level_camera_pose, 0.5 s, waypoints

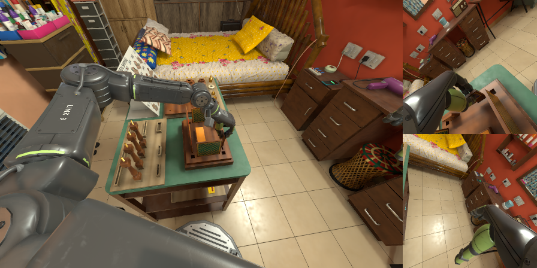R 424 235 192, 0 100 0, 55 0 84, 96, tips 15 -12 123, 21 106 124, 4 106 125, -13 107 122, -28 104 102. L 91 469 384, -5 100 -1, -99 -5 -10, 1, tips 16 -42 124, 22 -58 125, 4 -58 125, -10 -40 67, -21 -39 60. Base. Head 18 50. Camera 1352, 0 77 64, 100 0 0
R606559298500600500555500584096t500500500i500500500m500500500r500500500l500500500 L523617346495600499401495490001t500500500i500500500m500500500r500500500l500500500 B500500500 E500500

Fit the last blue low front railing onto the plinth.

L523619345499600500400499491000t500487495i499506498m500505498r499500499
